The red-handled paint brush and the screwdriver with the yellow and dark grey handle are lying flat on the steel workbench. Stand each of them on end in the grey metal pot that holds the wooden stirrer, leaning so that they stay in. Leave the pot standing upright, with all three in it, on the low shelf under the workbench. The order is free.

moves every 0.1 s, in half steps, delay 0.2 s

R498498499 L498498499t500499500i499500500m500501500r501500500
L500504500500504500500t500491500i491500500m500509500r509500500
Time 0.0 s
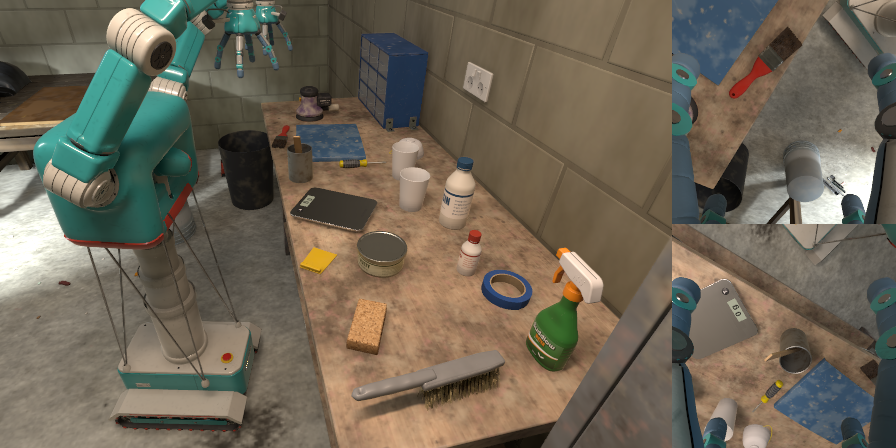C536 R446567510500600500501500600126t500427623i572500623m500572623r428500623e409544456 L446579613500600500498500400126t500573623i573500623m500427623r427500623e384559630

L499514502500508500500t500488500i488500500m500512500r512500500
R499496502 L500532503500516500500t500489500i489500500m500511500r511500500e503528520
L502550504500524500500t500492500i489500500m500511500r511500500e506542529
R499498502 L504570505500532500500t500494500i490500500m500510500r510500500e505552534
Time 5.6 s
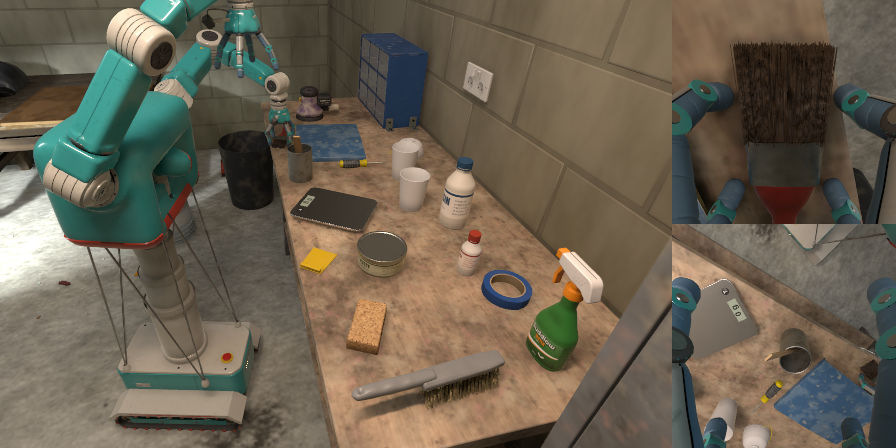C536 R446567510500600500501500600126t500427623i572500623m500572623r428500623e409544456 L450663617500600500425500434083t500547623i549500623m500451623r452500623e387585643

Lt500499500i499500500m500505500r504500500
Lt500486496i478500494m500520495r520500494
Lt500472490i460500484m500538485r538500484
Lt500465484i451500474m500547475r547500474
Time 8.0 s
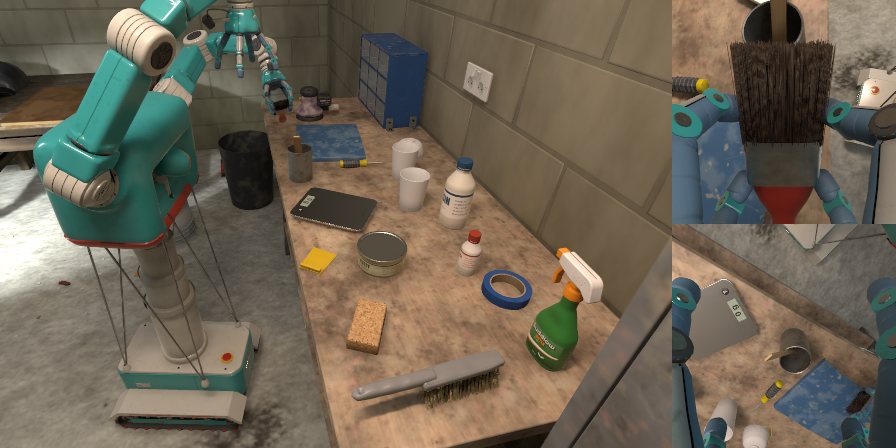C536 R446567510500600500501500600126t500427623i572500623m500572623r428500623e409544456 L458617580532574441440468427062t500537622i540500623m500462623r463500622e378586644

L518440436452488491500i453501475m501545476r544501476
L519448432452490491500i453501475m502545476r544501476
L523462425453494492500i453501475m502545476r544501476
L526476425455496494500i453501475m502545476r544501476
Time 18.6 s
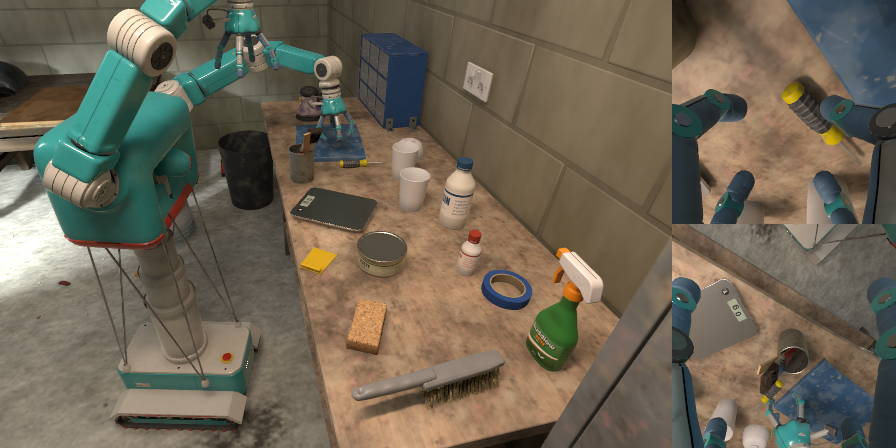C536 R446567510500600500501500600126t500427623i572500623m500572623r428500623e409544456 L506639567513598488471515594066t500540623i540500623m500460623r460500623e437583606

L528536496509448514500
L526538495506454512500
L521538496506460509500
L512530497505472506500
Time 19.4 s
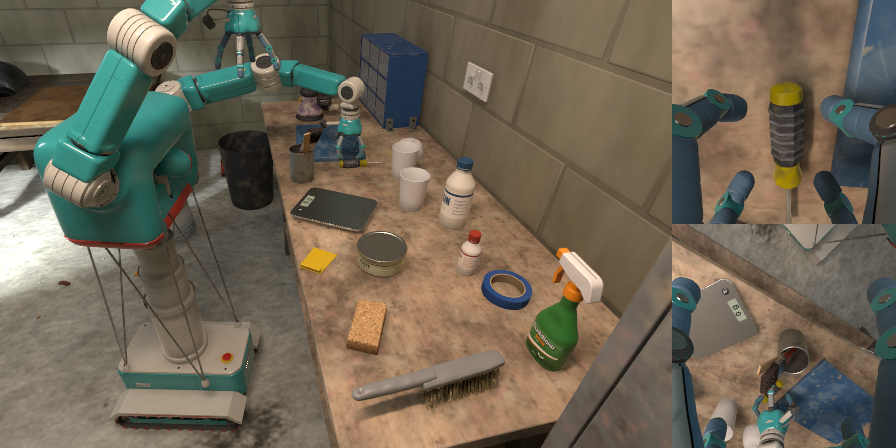C536 R446567510500600500501500600126t500427623i572500623m500572623r428500623e409544456 L515653566499600500422499562066t500540623i540500623m500460623r460500623e447594588

hold
L497502500t500497499i495500499m500505499r505500499
L499508502t500485497i479500495m500521495r521500495
L499518502501500498500t500496499i494500499m500506499r506500499e500502500
L497526500t500484496i479500494m500521494r521500494
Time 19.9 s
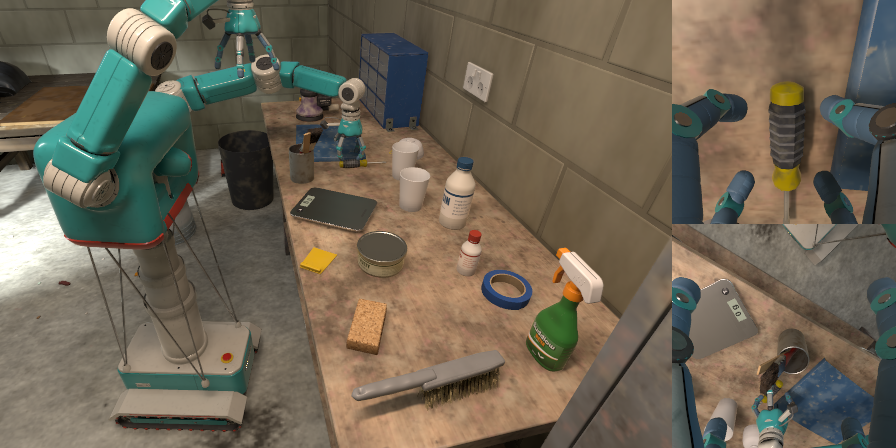C536 R446567510500600500501500600126t500427623i572500623m500572623r428500623e409544456 L515654566499600500421500562061t500537623i537500623m500463623r463500622e447594588

L497528500t500505502i508500503m500492503r492500503
L498528503i510500503m500490503r490500503
L497522500
L499514502
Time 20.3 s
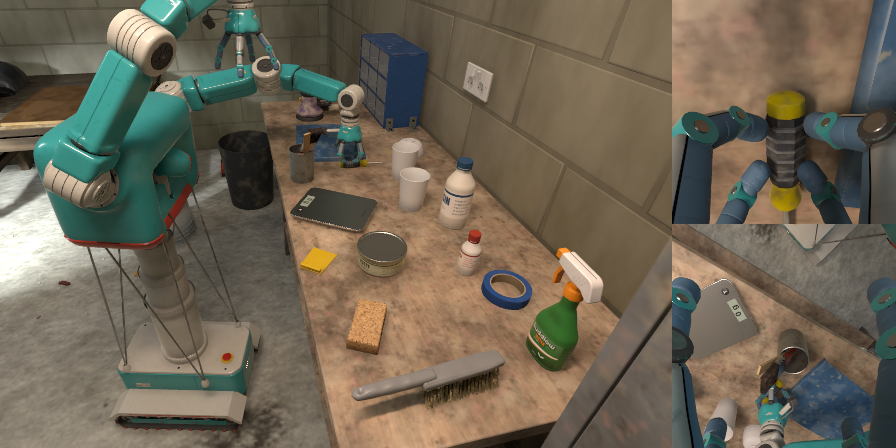C536 R446567510500600500501500600126t500427623i572500623m500572623r428500623e409544456 L515659566500600500421500562036t500526621i523500620m500477620r477500620e447595588

L497504500
hold
hold
hold
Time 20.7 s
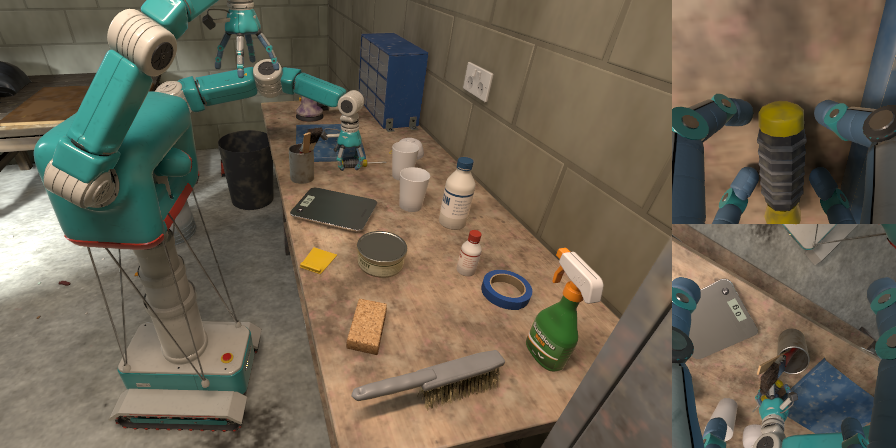C536 R446567510500600500501500600126t500427623i572500623m500572623r428500623e409544456 L515663567500600500421500562057t500535623i536500623m500465623r465500623e447597589

hold
hold
L500494500
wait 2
L496496499
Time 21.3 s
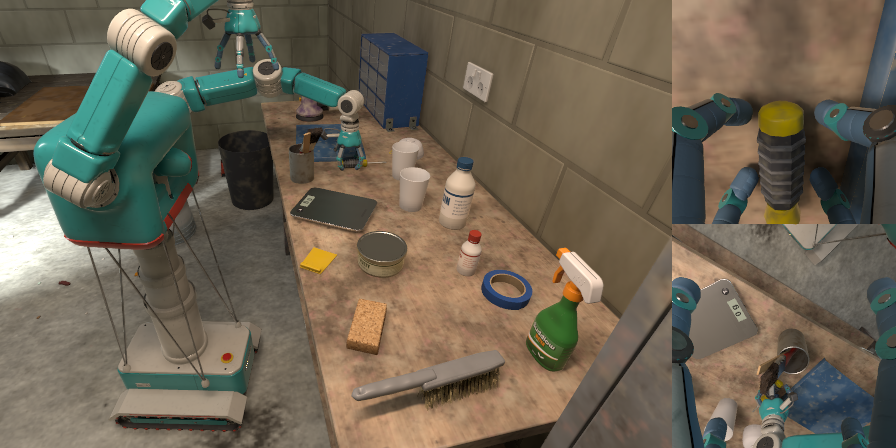C536 R446567510500600500501500600126t500427623i572500623m500572623r428500623e409544456 L515662567500600500421500562057t500535623i536500623m500465623r464500623e447597589

hold
hold
Lt500491500i491500500m500509500r509500500
Lt500487500i488500500m500513500r512500500
Lt500487500i487500500m500513500r512500500
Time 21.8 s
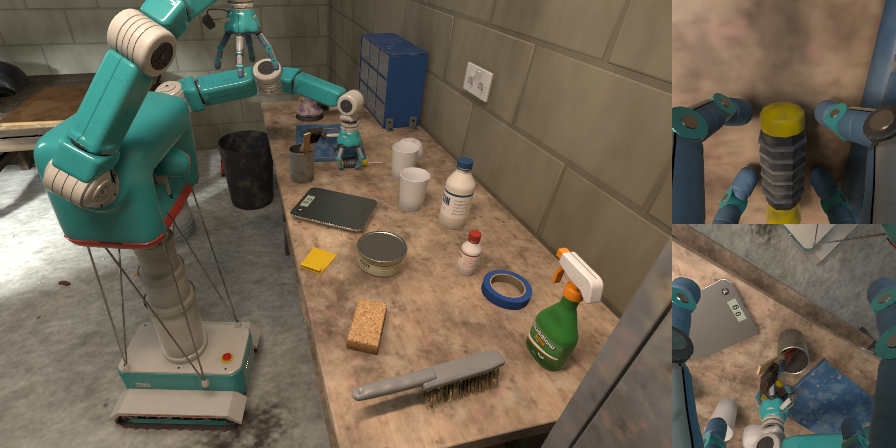C536 R446567510500600500501500600126t500427623i572500623m500572623r428500623e409544456 L515662567500600500422500562057t500535623i536500623m500465623r464500623e447597589

Lt500494500i490500500m500509500r510500500
Lt500488494i482500492m500518491r517500492
Lt500476485i466500478m500534477r533500479
Lt500468477i457500465m500543465r541500466
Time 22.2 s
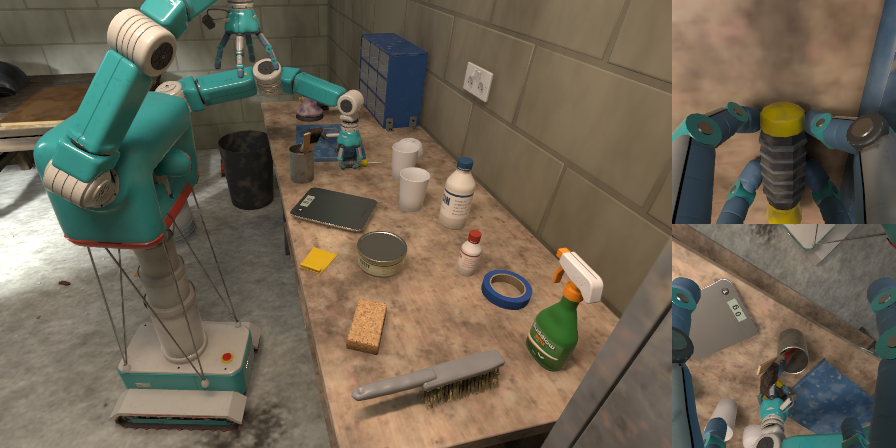C536 R446567510500600500501500600126t500427623i572500623m500572623r428500623e409544456 L515662567500600500421500562039t500525625i527500625m500473625r474500624e447597589

Lt500470479i459500468m500541468r540500469
Lt500471480m500540469r539500470
Lt500471481
hold
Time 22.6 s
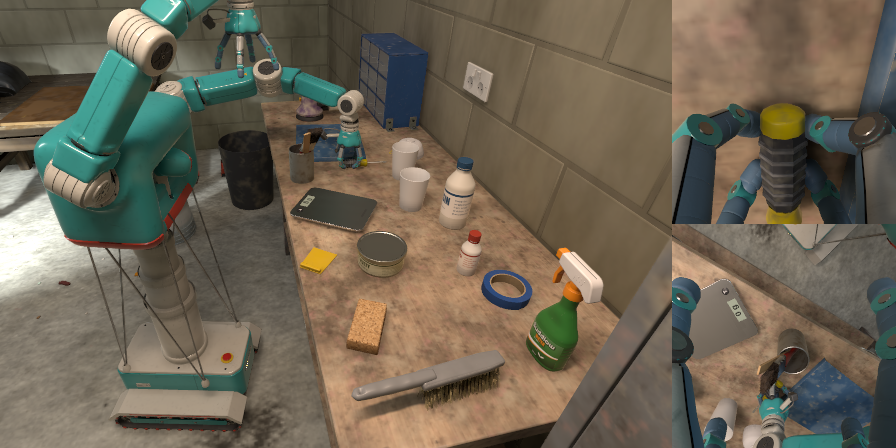C536 R446567510500600500501500600126t500427623i572500623m500572623r428500623e409544456 L515662567500600500421500562033t500523622i524500622m500476622r477500622e447597589

hold
L493488500494496501500
L485478496489490504500
L474460495481484508500
L463446490473478512500
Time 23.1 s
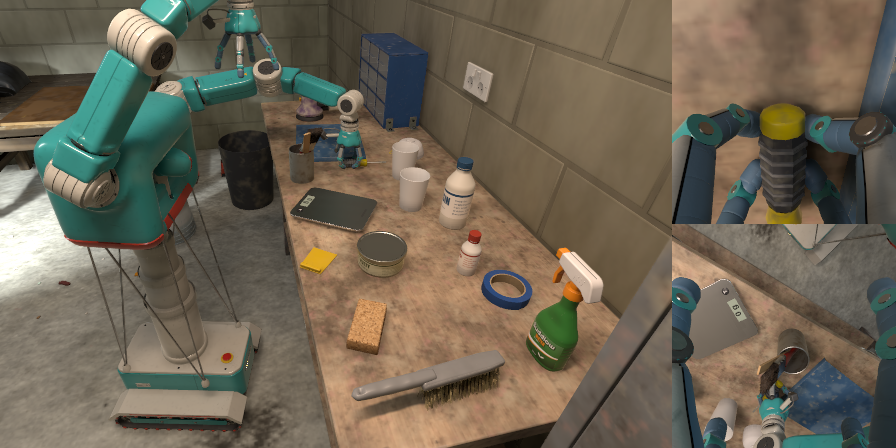C536 R446567510500600500501500600126t500427623i572500623m500572623r428500623e409544456 L514661566499600498420501560034t500523622i524500622m500476622r477500622e447596591

L454434488465472516500e476472552
L445426487462468521500e469472559
L442422484459466524500e467478560
L442422481460466527500
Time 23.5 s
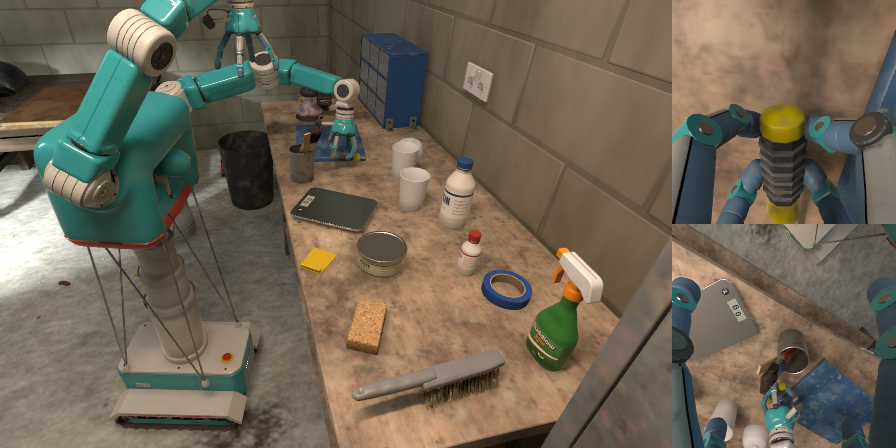C536 R446567510500600500501500600126t500427623i572500623m500572623r428500623e409544456 L506650563492596475410504544033t500523622i524500622m500476622r477500622e441591602

L441422479462468531500t500476485i464500473r538500472
L441420476463472532500e469508552
L442420474462474534500e472522551
L442420474462474537500e474530548
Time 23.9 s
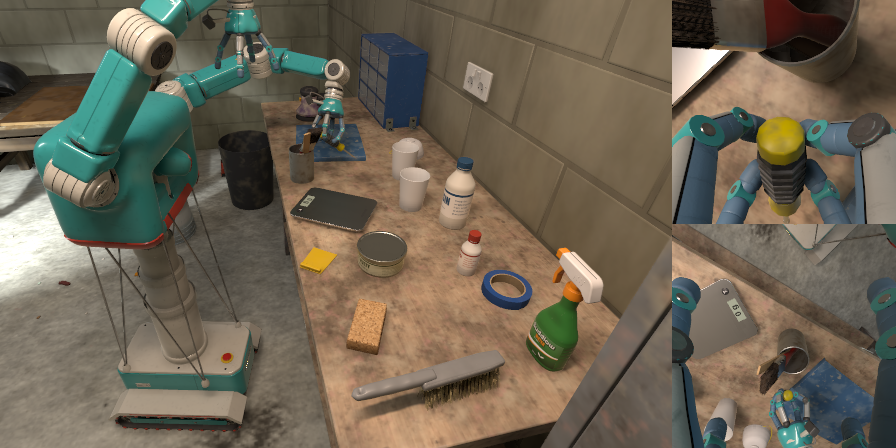C536 R446567510500600500501500600126t500427623i572500623m500572623r428500623e409544456 L493633558483582445402493520030t500519620i521500621m500476622r477500621e434589614

L442422474463476540500e474536545
L445426474463480542500e476542539
L451434476465482544500e484550531
L458446479466484545500e484558528
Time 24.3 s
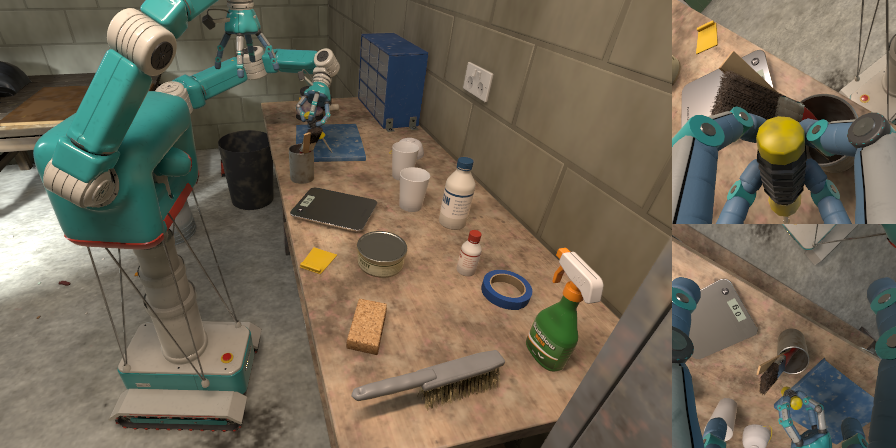C536 R446567510500600500501500600126t500427623i572500623m500572623r428500623e409544456 L481616551477557421405470507030t500519620i521500621m500476622r477500621e428596624

L472460484470488540500e490556520
L481472488474492535500t500476486i465499474r538499472e496550509
L487482490481494526500i465499474m500541468r538499471e494542508
L492490494488496513500i465499474r538499471e496528505
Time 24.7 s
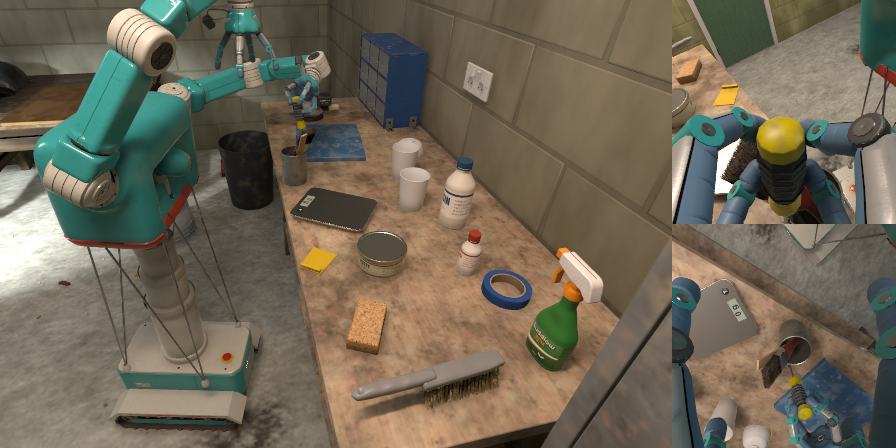C536 R446567510500600500501500600126t500427623i572500623m500572623r428500623e409544456 L473605546473528408417444507030t500519620i521500621m500476622r477500621e425608628

L495494496494498505500i465499474m499541468r538499471e499518502
L498496499i465498474m499541468r538498471
Li465498474m499541468r538498471
Li465498474m499541468r538498471
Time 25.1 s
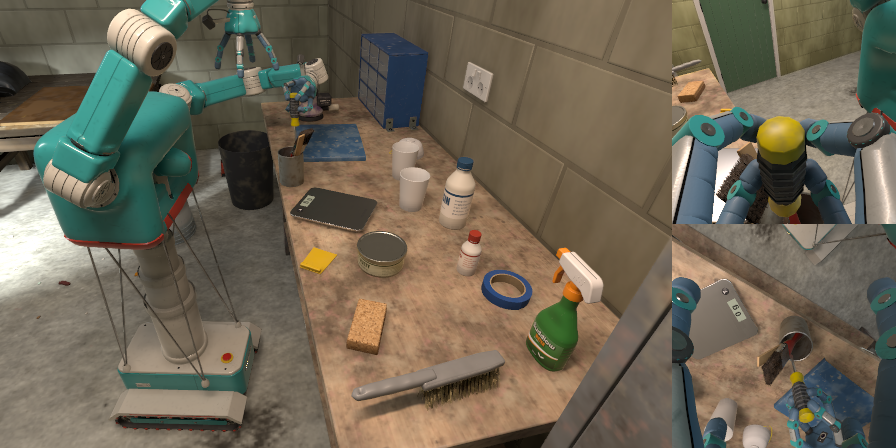C536 R446567510500600500501500600126t500427623i572500623m500572623r428500623e409544456 L472603545474517405423437510030t500520620i521500621m500476622r477500621e425612629

Lt500477486i465498474m499541468r538498471
Li465498474m499541468r538498471
L496498499499500502500i465498474m499541468r538498471
L491500498500500503500i465498474m499541468r538498471
L484504498499498504500i465498474m499541468r538498471e492518507
L477508498498498506500i465497474m499541467r538498471e487528510
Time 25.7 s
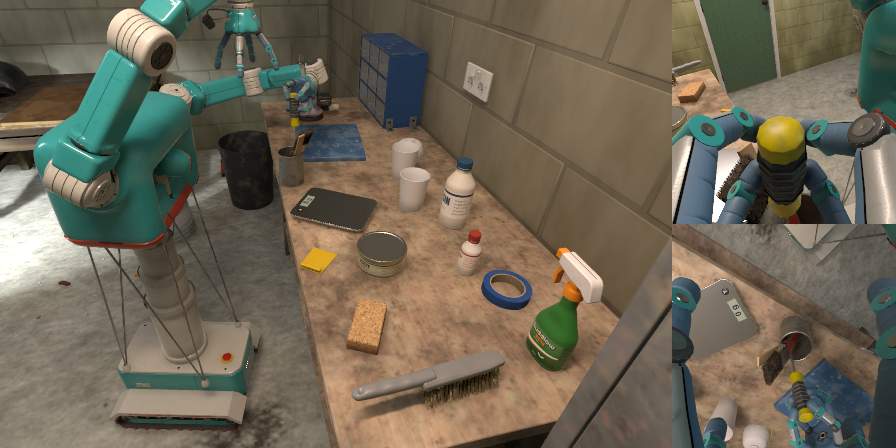C536 R446567510500600500501500600126t500427623i572500623m500572623r428500623e409544456 L472603545473517405423436510030t500520620i521500621m500476622r477500621e425612629

L475514496498496506500i465497474m499541467r538498471e487532510
L480518497499496504500i465497474m499541467r538497470e486536509
L484524498499498504500i465497474m499541467r538497470e488538506
L487528498498498503500i465497475m499541467r538497471e490538503
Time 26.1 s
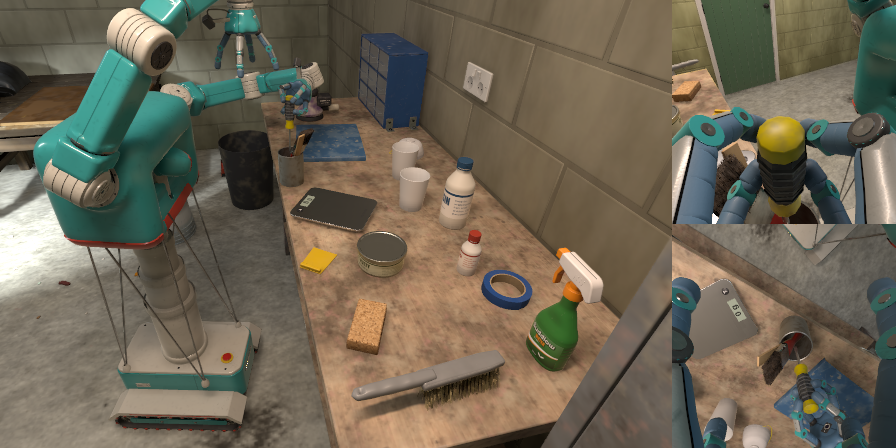C536 R446567510500600500501500600126t500427623i572500623m500572623r428500623e409544456 L468606544474515405426434509030t500520620i521500621m500476622r477500621e422617631

L490532497499496502500t500477487i465497475m498541467r538497471e489542502
L491532498499496502500i465497475m498541467r538497471e487544500
L492532501498496503500i465497475m498541467r538497471e488544499
L494532501498496503500i465497475m498541467r538497471e487544498
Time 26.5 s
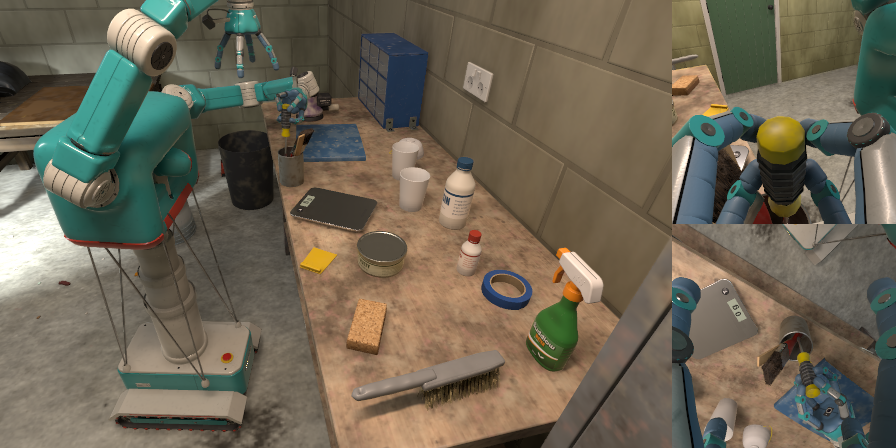C536 R446567510500600500501500600126t500427623i572500623m500572623r428500623e409544456 L465613544477514404427432508031t500520620i521500621m500476622r477500621e419628632

L494532501499494504500i465497475m498541467r538497471e485546496
L494530501499494504500i465497475m498541467r538497471e485542496
L497530500498494503500i465497475m498541467r538497471e485540496
L497528500t500478487i465497475m498541466r538497470e486536495
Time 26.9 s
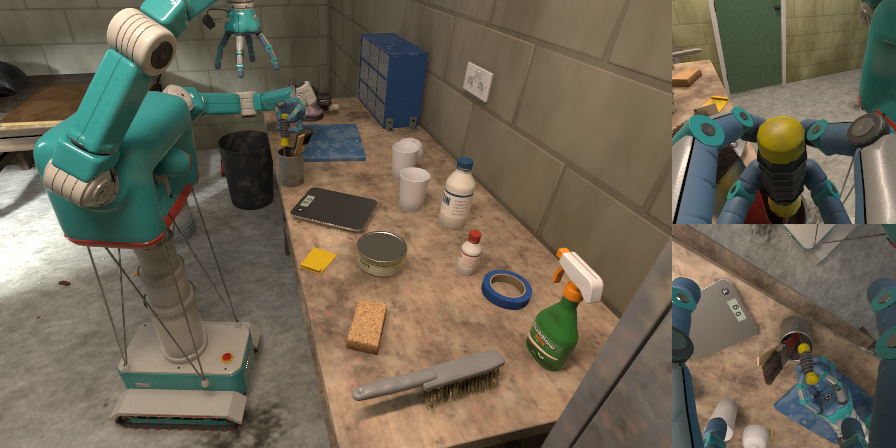C536 R446567510500600500501500600126t500427623i572500623m500572623r428500623e409544456 L464620544480512403429430506031t500520620i521500621m500476622r477500621e417635631

L497524500499498502500i465497475m498541466r538497470e489528494
L497520500i465496475m498541466r538497470
L498516499i465496475m498541466r538497470
L500510500i465496475m498541466r538497470
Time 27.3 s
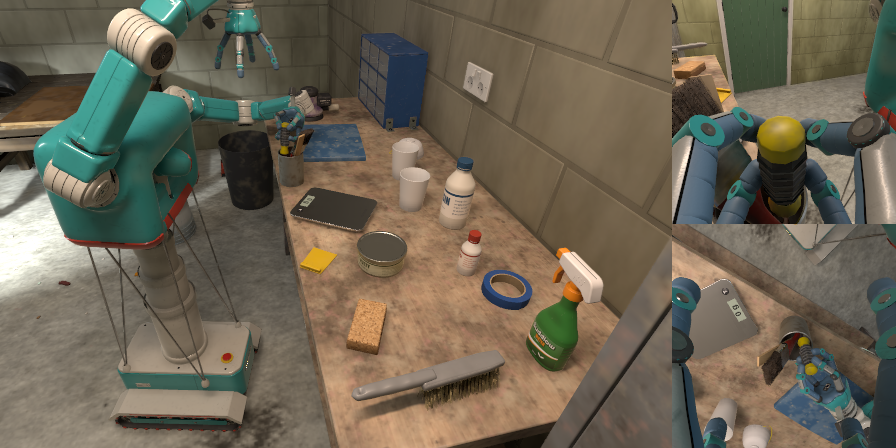C536 R446567510500600500501500600126t500427623i572500623m500572623r428500623e409544456 L464626544482510402430429505031t500520620i521500621m500476622r477500621e414643630

L500506500i465496475m498541466r538497470
Li465496475m498541466r538497470
L497498500i466496475m498541466r538496470
L497496500t500478488i466496476m498541466r538496471
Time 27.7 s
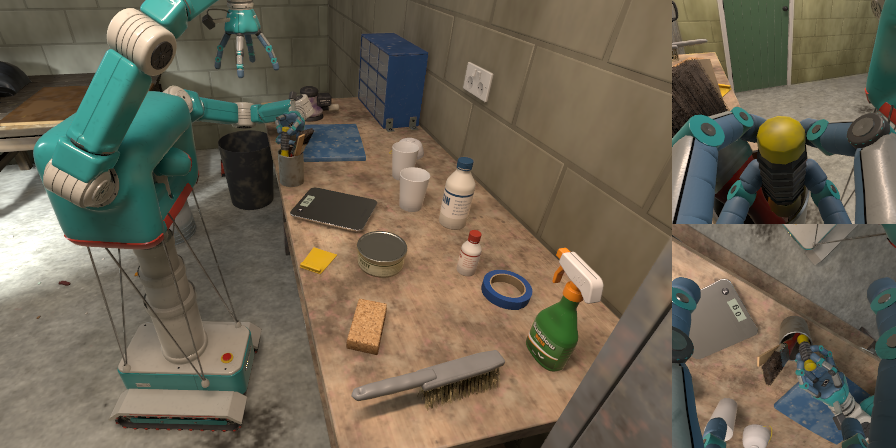C536 R446567510500600500501500600126t500427623i572500623m500572623r428500623e409544456 L464630544482510402430429505031t500520620i521500621m500476622r477500621e413645630

Li466496476m498541466r538496471
Lt500488495i480498490m498525487r523498488
Lt500500499i499500500m500501500r501500500
Lt500501500i501500500m500499500r499500500
Lt500502500i501500500m500498500r498500500
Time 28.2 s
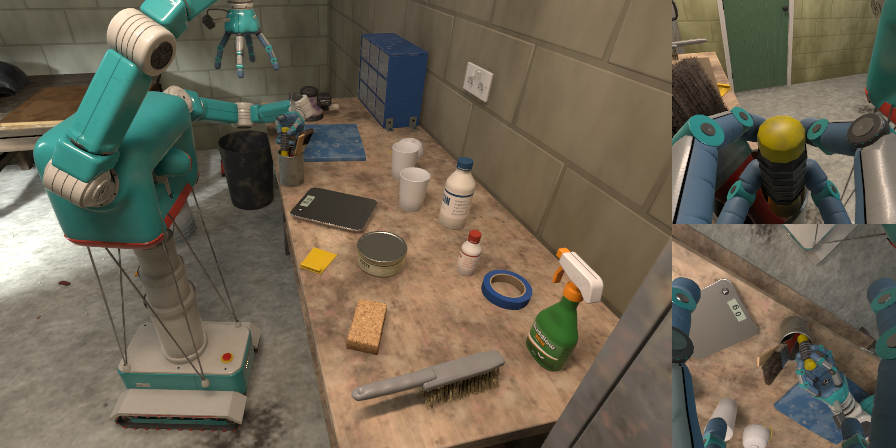C536 R446567510500600500501500600126t500427623i572500623m500572623r428500623e409544456 L464630544482510402430429505033t500521621i523500622m500474623r476500622e413645630

Lt500502500i502500500m500498500r498500500
Lt500507501i507500500m500495500r494500500
Lt500509501i508500501m500494500r493500501
Li507500501
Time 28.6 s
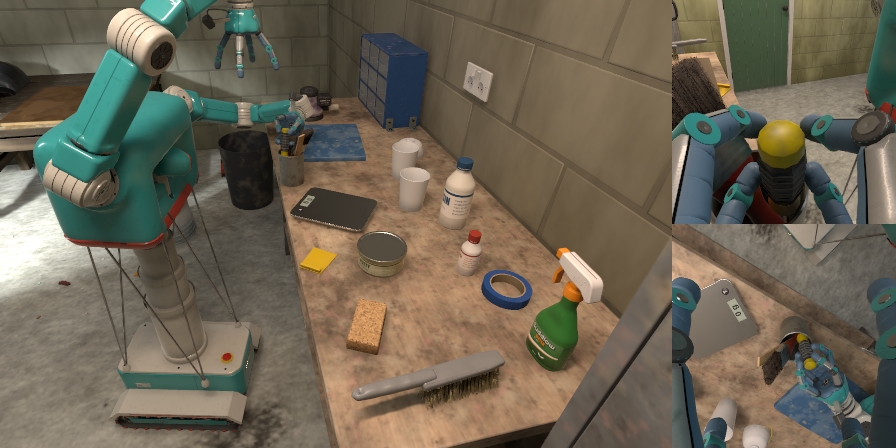C536 R446567510500600500501500600126t500427623i572500623m500572623r428500623e409544456 L464630544482510402430429505039t500524621i525500622m500471623r473500622e413645630

Lt500505501m500498500
Li503500500
L498496499i502500500
L498494499
L499494502
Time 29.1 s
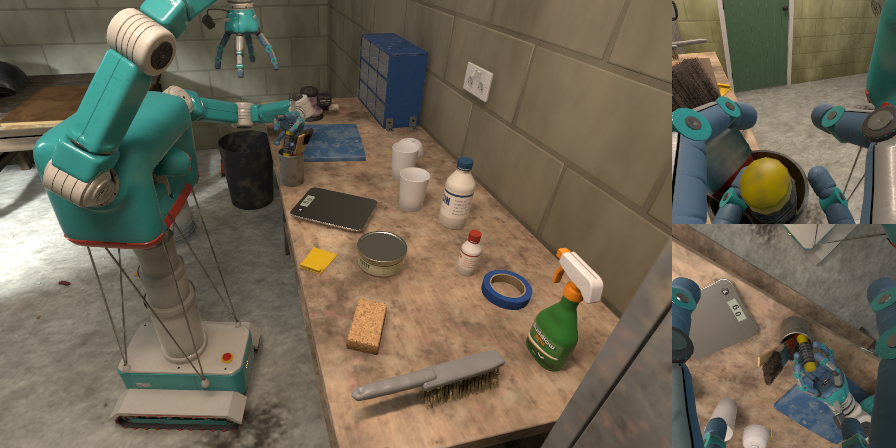C536 R446567510500600500501500600126t500427623i572500623m500572623r428500623e409544456 L464630544482510402430429505053t500533623i532500623m500466623r467500623e413645630

L499492504
L500490513
L502486524
L504482535
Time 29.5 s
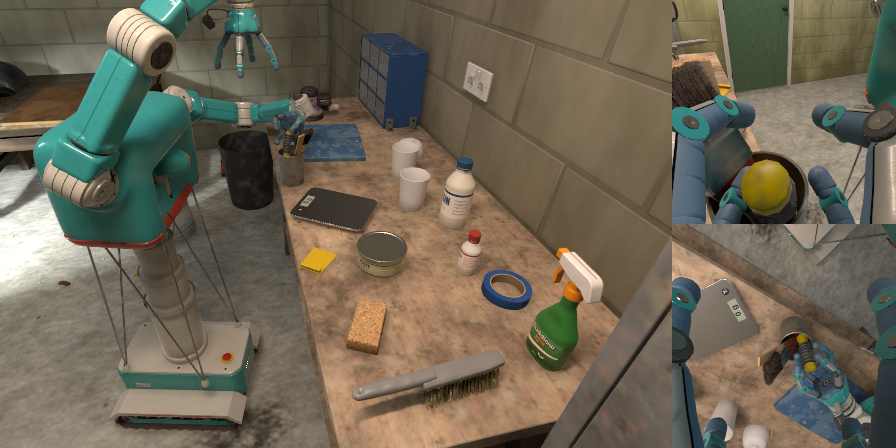C536 R446567510500600500501500600126t500427623i572500623m500572623r428500623e409544456 L464629545482510402430429505053t500533623i534500623m500466623r467500623e413644630

L506480542e493504502
L508480546e494506501
L508480546e496502502
L506480539498500499500e497502500
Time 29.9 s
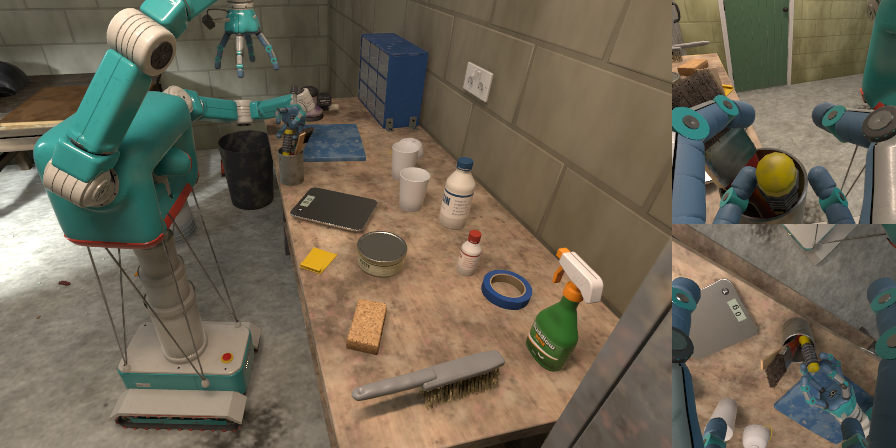C536 R446567510500600500501500600126t500427623i572500623m500572623r428500623e409544456 L465625553483510402430429505054t500533623i534500623m500466623r467500623e412643631

L504486528e500506497
L502490517500500500500e502506497
hold
hold
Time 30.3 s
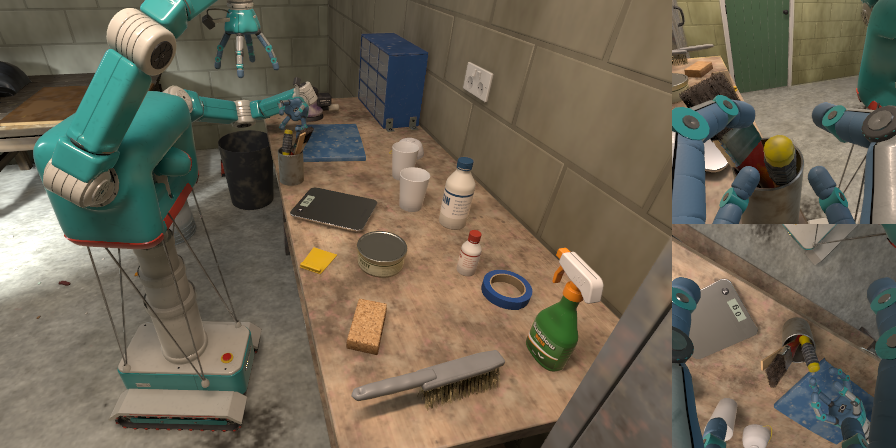C536 R446567510500600500501500600126t500427623i572500623m500572623r428500623e409544456 L467622560483510402430429505054t500533623i534500623m500466623r467500623e412644631

hold
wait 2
L498500499
hold
hold
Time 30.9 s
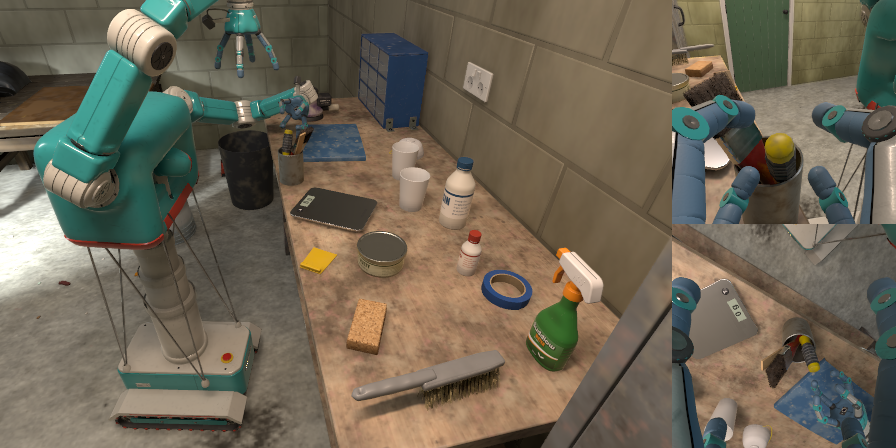C536 R446567510500600500501500600126t500427623i572500623m500572623r428500623e409544456 L467622561483510402430429505054t500533623i534500623m500466623r467500623e412644631

hold
R499504502501498498500t500508500i492500500m500492500r508500500 L498490506500498500500
R499512504502494497500t500512500i488500500m500488500r512500500 L498482513503496500500
R498522506504490495500t500511500i489500500m500489500r511500500e513498472 L497470520504494501500
R498534509504486491500t500508499i490500499m500490499r510500499e522502464 L497458530506492502500
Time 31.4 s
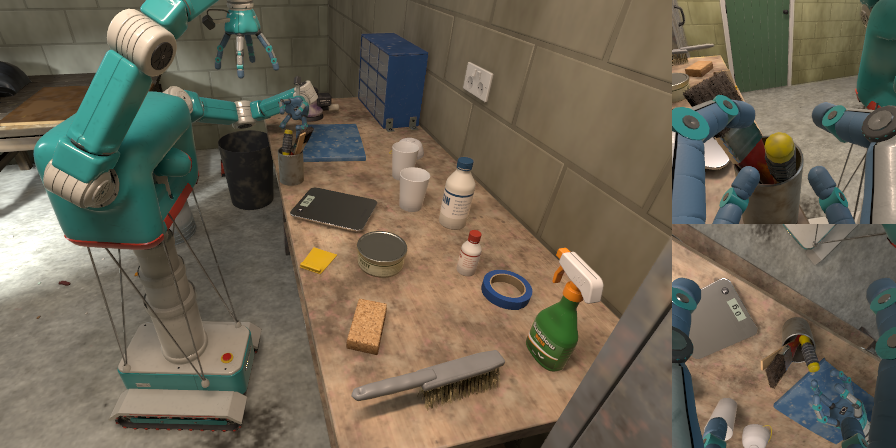C536 R446568510501600501500499600122t500432624i567500624m500567624r433500624e409544454 L467621562484510402430429504054t500533623i534500623m500466623r467500623e412643632

R500544513506482489500t500506500i490500500m500490500r510500500e524506461 L492446537509486502500e482466524
R501550516508478489500t500505500i489500500m500489500r511500500e519506464 L486438539512482501500e479470524
R500554517510476487500t500506500i488500500m500488500r512500500e512504467 L474432538514478501500e467462530
R501554516508478486500t500507500i489500500m500489500r511500500e512504471 L465430534516476502500e454446538
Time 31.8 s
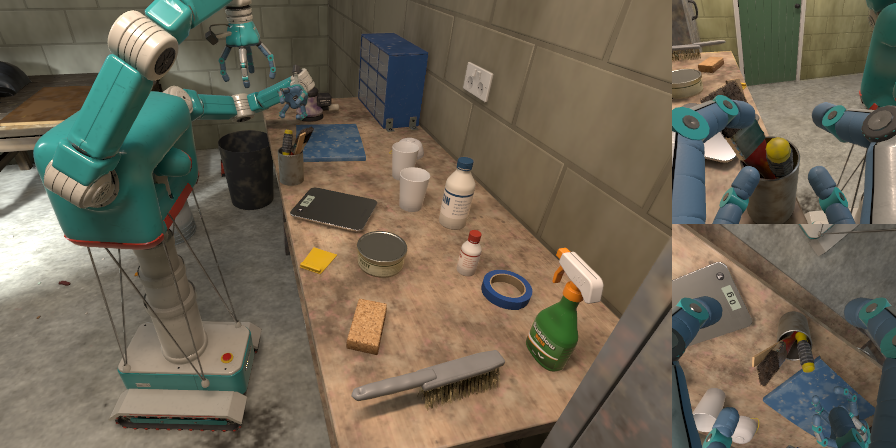C536 R447575512506600504490497599099t500443623i556500623m500556623r444500623e413544449 L467613567490515402431428496054t500533623i534500623m500466623r467500623e409638636

R500552517507478488500t500508500i489500500m500489500r511500500e515506476 L457428530518474503500
R500554517507478488500t500508500i488500500m500488500r512500500e514508481 L454428528518472503500
R501554518507478488500t500508500i488500500m500488500r512500500e514508485 L452428527519470502500
R504552518505478486500t500509500i487500500m500487500r513500500e513510490 L452428524519470502500
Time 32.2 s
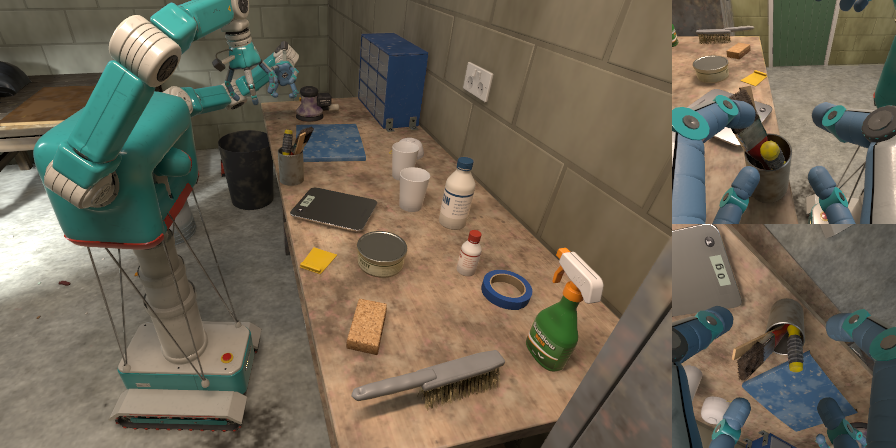C536 R447588516514598512473493596078t500451623i542500623m500542623r458500623e416546442 L460599575508526404434429475054t500533623i534500623m500466623r467500623e400626643

R503552520505480486500t500512500i494500500m500494500r506500500e514510495 L450428523518472503500
R504554521505480486500t500512500i494500500m500494500r506500500e511512498 L453430522518472503500
R504552521504480485500t500512500 L459438522516474502500
R504552521504480485500t500508497i485500495m500485495r515500495 L466448519514480501500
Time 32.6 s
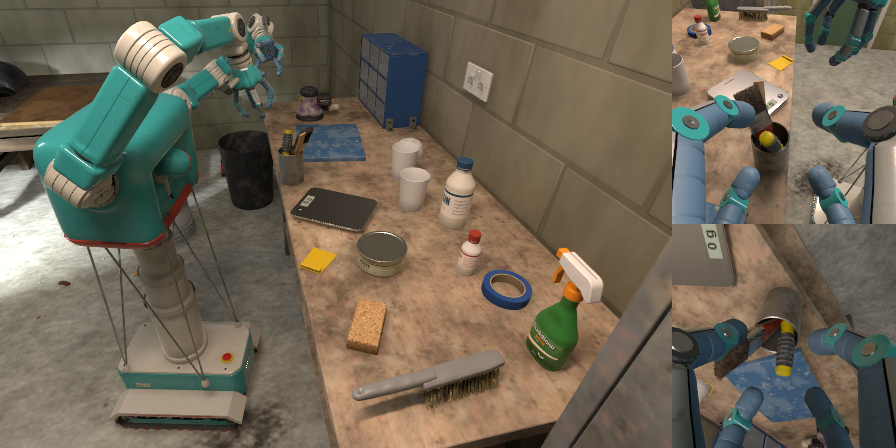C536 R448600521522596519457492590053t500462623i529500624m500529624r471500624e419548440 L450584580528540413444433452054t500533623i534500623m500466623r467500623e385610648

R506548519505482486500t500503500i499500500m500499500r501500500 L475462514512486501500
R507544518504484488500t500501500 L484476508506490502500
R508540516503488490500 L492486504
R509536514502490491500e508508513
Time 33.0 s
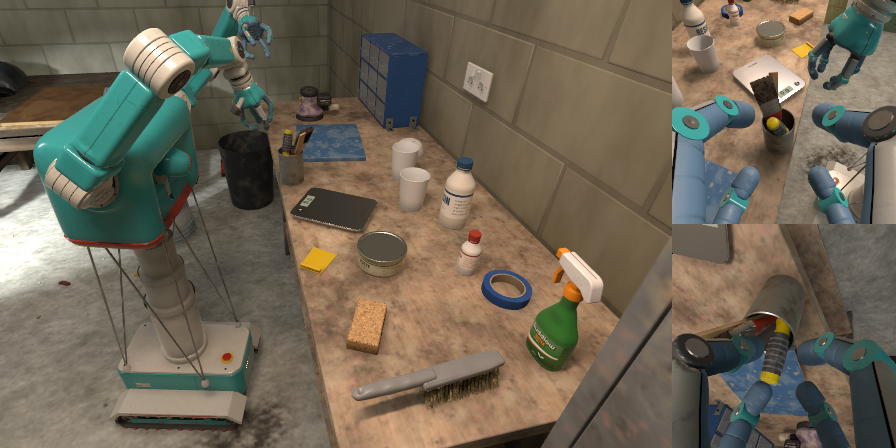C536 R450612525528592526443495582033t500474622i520500622m500520622r480500622e422551441 L443573584541549423454438436054t500533623i534500623m500466623r467500623e380602648

R513532512500490493500i501500500m500501500r499500500e508508513
R512530511502492494500e509510514
R512530511502494494500
R510528510501494496500
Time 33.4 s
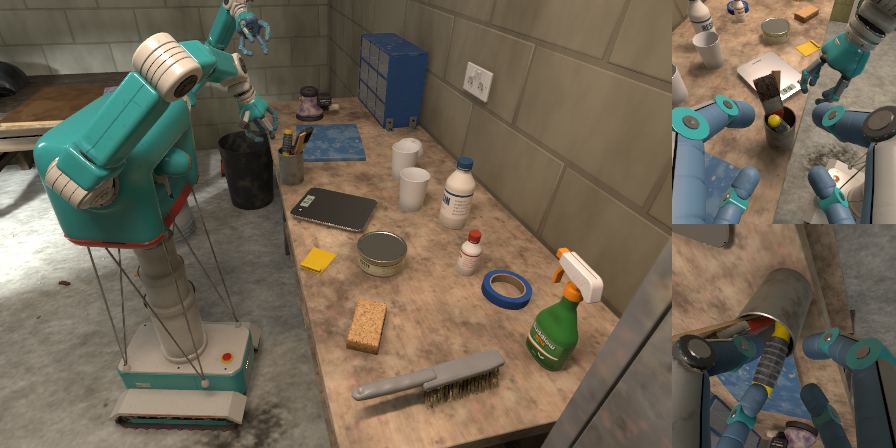C536 R453621529532590530435498576038t500474623i526500623m500526623r474500623e424553444 L442572585542550424456439435054t500533623i534500623m500466623r467500623e380601648

R508526509501496496500
R507522508500498497500
R505520506
R504518505
